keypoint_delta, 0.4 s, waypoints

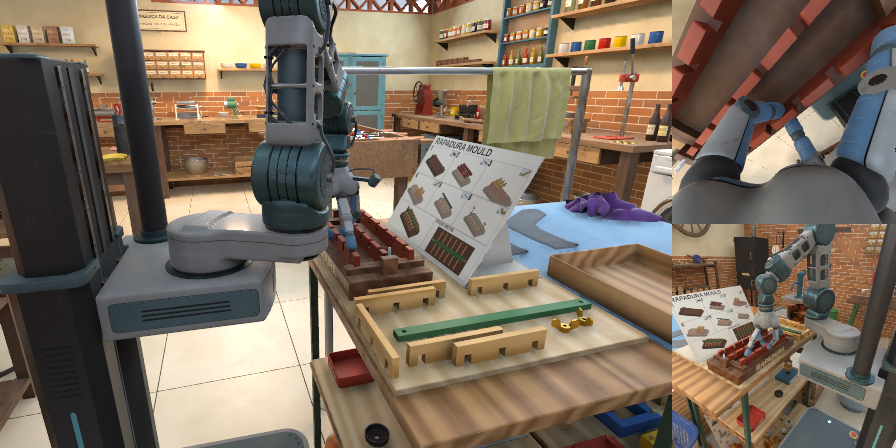R -3 322 916, 0 100 0, -96 0 -28, 5, tips 0 -12 157, 121 0 140, 0 12 157, -121 0 140. Base. Camera 1187, 0 31 95, 100 1 0

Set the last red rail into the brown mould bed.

R500502501495500498505500501t500516491i494500505m500474482r508500506 B500500500
